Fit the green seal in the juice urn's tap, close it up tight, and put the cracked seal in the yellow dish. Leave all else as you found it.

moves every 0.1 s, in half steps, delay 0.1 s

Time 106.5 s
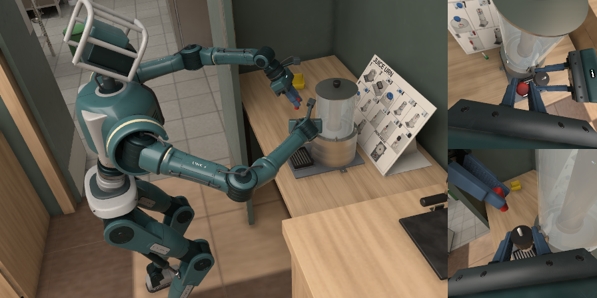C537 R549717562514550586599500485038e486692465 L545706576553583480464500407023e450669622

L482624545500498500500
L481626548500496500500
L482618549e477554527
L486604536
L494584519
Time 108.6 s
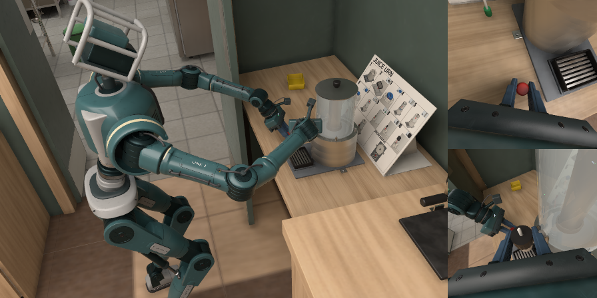C537 R549717562514550586599500485038e486692465 L540755591554582481467500406022e443694631

hold
hold
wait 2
R500500500500500500514 L500500500500500500523
hold
hold
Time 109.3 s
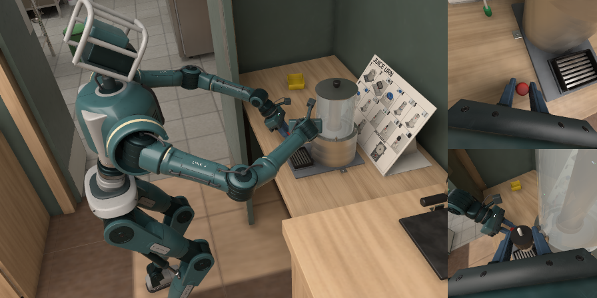C537 R549717562514550586599500485048e486692465 L540755591553582481467500406037e443694631

hold
hold
hold
R500500500496506500500 L496494500
R503498499490518502500 L488482503
R503496499484530506500 L479466508
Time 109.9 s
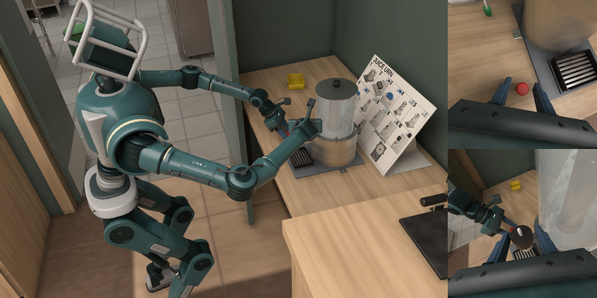C537 R549717562516552584598500481052e486690464 L539754591553582481467500406045e442693632

R501496498477540507500e509432489 L471454511
R502494496474548510500 L471452511
R502492495474554515500 L474462508
R502494495476560515500 L482472505
R504496495482564512500 L492486503
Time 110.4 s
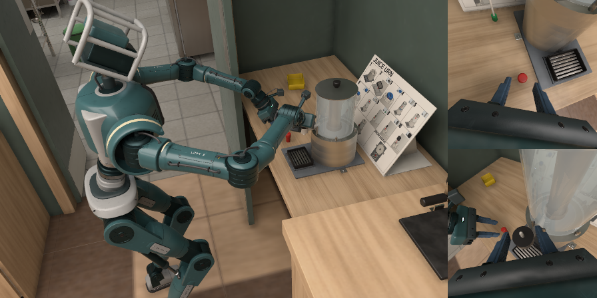C537 R550716562538567564586501449052e489676464 L533744593554582481467500406045e438689640

R504496495490566509500
R504498495496566505500
R504500495499568502500
R502500496500568500500
R502500496500566500500
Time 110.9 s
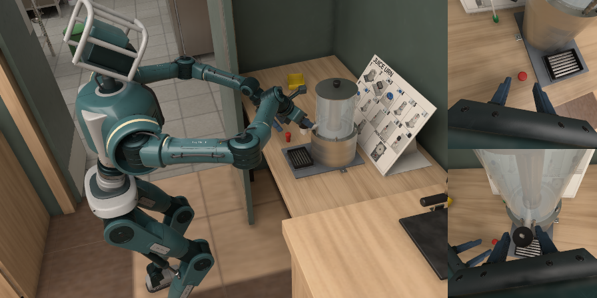C537 R551715560561575525537500407052e492670478 L532742594553582481467500406045e438688642

R502500496500566500500e506490575
R502500495500566500500
R500500496500568500500e498490587
R498502495500568500500
R500498496498566499500
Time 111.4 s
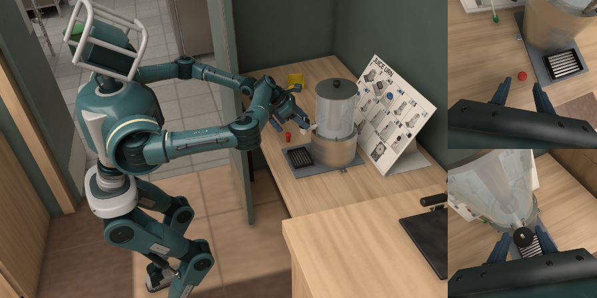C537 R551715559564575486478500402052e493668498 L532742594553582481467500406045e438688642

R500500496498566499500
R497500497500566500500
R496500498500562500500
R498500499500548500500
R498500499500532500500
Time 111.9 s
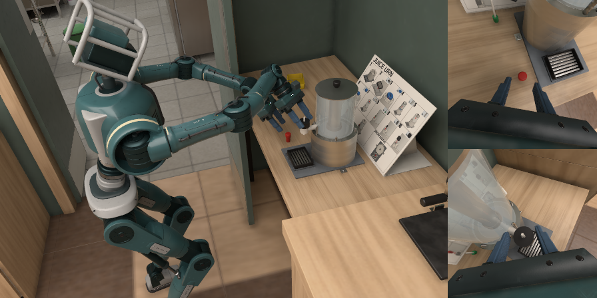C537 R550715558548575455431500428052e488670518 L532742594553582481467500406045e438688642

R499500497500516500500
hold
hold
R500506500498500499460
R498510499500500500460
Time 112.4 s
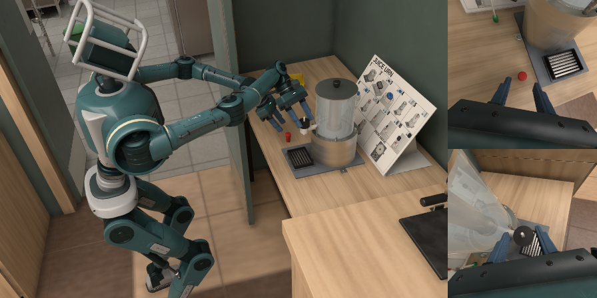C537 R550715558540575448421500439052e484671526 L532742594553582481467500406045e438688642

R497510501500500500460
R500504500501496498460
R502504501500476500490
R504504502500452500490
R503504503500432500490
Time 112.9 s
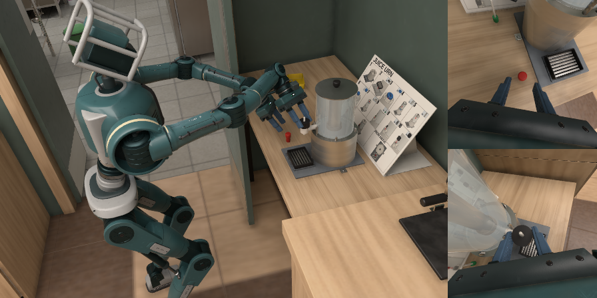C537 R550716558544575450425500434039e486671522 L532742594553582481467500406045e438688642

R502504505502418501500
R502504505501408503500
R501506507501398503500 L500500500
R500506509501390503500
R499506508501390503500
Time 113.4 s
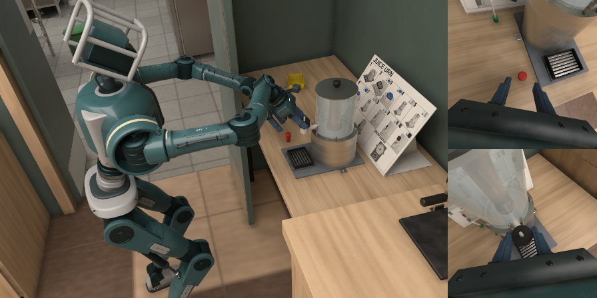C537 R551716559566575493490500401039e493668492 L532742594553582481467500406045e438688642

R497508507501394503500e487496402
R497506507501410503500e487496431
R496506505502422501500e489504456 Le503496499
R496506505502430501500
R496506505501434503500
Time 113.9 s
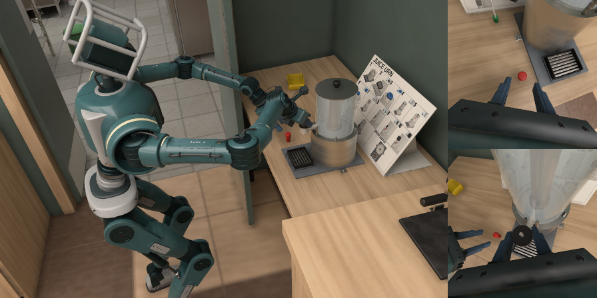C537 R550715561545575548574499432039e490669468 L532743594553582481467500406045e438688642

R496506505501436503500
R497506503502448501500
R498506504502470501500
hold
hold
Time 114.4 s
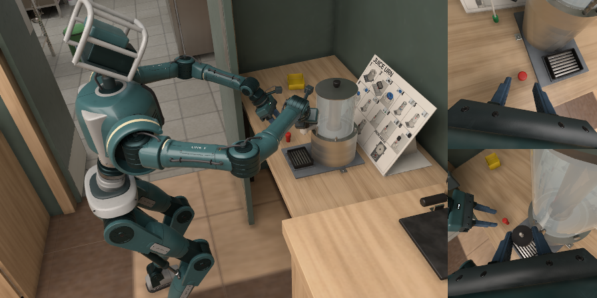C537 R549715561522575562595499468039e490673469 L532742594553582481467500406045e438688642

hold
R502502501500500500500
hold
hold
hold
R500500500
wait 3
R500500500500500500514
R500500500500500500512
hold
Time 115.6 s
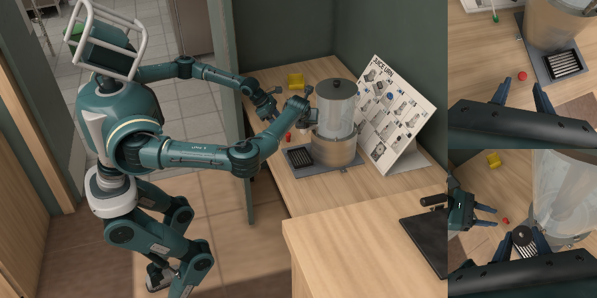C537 R549716561522575562595499468049e490673469 L532742594553582481467500406045e438688642

hold
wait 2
R502504501501526503500
R504506500501552503500
R503506499500564500500
R503502499500566500500e502480510
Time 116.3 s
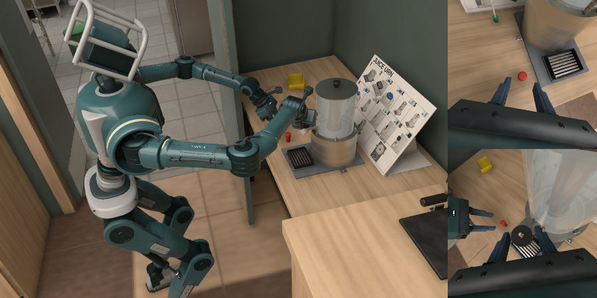C537 R550716561532575558588500452051e490671468 L532742594553582481467500406045e438688642

R503500499500568500500
R503500497500576500500
R504500495500588500500
R502502495500600500500
R503500493498610499500
